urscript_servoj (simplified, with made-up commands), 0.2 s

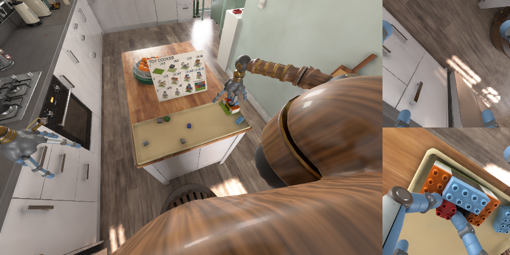R joints 81 83 -103 101 -100 78 40, 582 -562 79, 0 -1 -100, -95 31 -1, 24, tips 0 -22 177, 115 0 177, 0 22 177, -116 0 177. L joints 75 106 -112 109 98 -64 119, 578 505 162, 0 0 -100, 0 -100 0, 195, tips 0 110 179, 110 0 179, 0 -110 179, -110 0 179. Torso joints 437. Camera 95 -26 767, 48 -22 -85, -42 -91 0
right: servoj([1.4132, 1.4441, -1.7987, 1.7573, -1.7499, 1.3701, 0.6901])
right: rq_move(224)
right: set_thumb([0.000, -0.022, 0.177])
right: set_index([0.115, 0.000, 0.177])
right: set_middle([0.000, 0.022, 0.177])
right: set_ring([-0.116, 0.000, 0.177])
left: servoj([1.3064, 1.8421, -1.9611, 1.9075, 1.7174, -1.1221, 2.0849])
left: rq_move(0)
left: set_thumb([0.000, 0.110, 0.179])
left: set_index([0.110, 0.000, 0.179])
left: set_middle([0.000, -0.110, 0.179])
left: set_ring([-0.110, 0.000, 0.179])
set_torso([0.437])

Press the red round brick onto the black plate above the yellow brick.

right: servoj([1.4145, 1.4442, -1.8019, 1.7602, -1.7471, 1.3698, 0.6907])
right: rq_move(243)
right: set_thumb([0.000, -0.008, 0.169])
right: set_middle([0.000, 0.001, 0.165])
left: servoj([1.3075, 1.8447, -1.9586, 1.9091, 1.7196, -1.1235, 2.0849])
set_torso([0.436])
